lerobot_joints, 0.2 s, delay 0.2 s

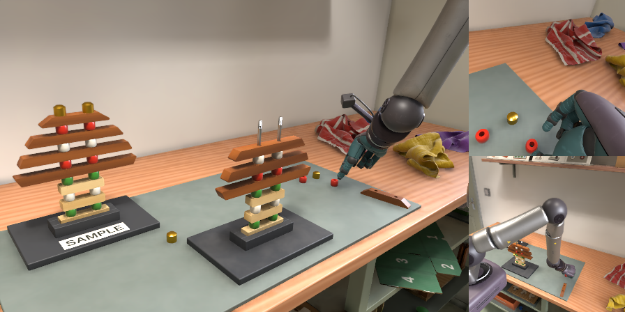R joints 48 66 19 104 12 -33 10, 535 -253 49, 37 21 -91, 49 -87 0, 17, tips 15 25 125, 16 69 125, 6 44 74, -10 41 66, -22 39 59. Torso joints 852. Base. Camera 29 537 394, 71 -62 -33, -64 -77 4
{"j1.pos": 48.2, "j2.pos": 66.2, "j3.pos": 19.0, "j4.pos": 104.2, "j5.pos": 11.7, "j6.pos": -33.1, "j7.pos": 9.5, "grip.pos": 17, "thumb_x.pos": 15.3, "thumb_y.pos": 24.7, "thumb_z.pos": 124.6, "index_x.pos": 15.5, "index_y.pos": 68.6, "index_z.pos": 125.4, "middle_x.pos": 6.5, "middle_y.pos": 43.9, "middle_z.pos": 74.3, "ring_x.pos": -9.7, "ring_y.pos": 40.5, "ring_z.pos": 66.1, "little_x.pos": -21.6, "little_y.pos": 38.6, "little_z.pos": 59.1, "t1.pos": 852.4, "forward.pos": 0.0, "left.pos": 0.0, "turn_left.pos": 0.0}

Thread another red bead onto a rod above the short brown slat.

{"j1.pos": 46.1, "j2.pos": 70.4, "j3.pos": 18.6, "j4.pos": 101.0, "j5.pos": 12.0, "j6.pos": -34.8, "j7.pos": 9.5, "grip.pos": 17, "thumb_x.pos": 15.4, "thumb_y.pos": 24.6, "thumb_z.pos": 124.6, "index_x.pos": 15.5, "index_y.pos": 68.3, "index_z.pos": 125.3, "middle_x.pos": 6.4, "middle_y.pos": 43.4, "middle_z.pos": 74.0, "ring_x.pos": -9.8, "ring_y.pos": 40.6, "ring_z.pos": 65.5, "little_x.pos": -21.3, "little_y.pos": 38.9, "little_z.pos": 58.4, "t1.pos": 852.4, "forward.pos": 0.0, "left.pos": 0.1, "turn_left.pos": 0.0}
